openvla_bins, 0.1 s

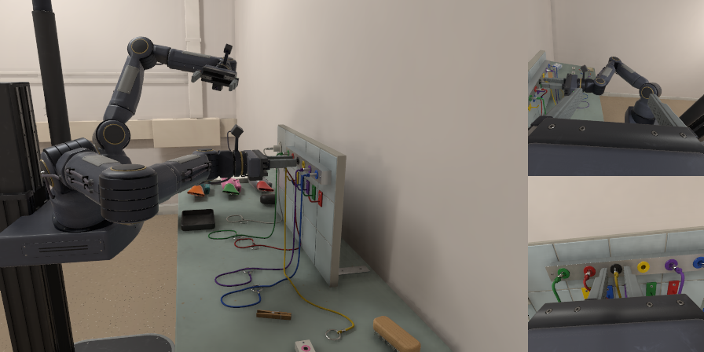R 69 -39 987, 98 -5 21, 22 26 -94, 26. L -163 -294 1170, -12 45 -88, -97 -23 1, 110. Camera 488, 1 -96 -27

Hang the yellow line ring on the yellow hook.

119 128 126 128 128 128 60 128 128 128 128 128 128 255
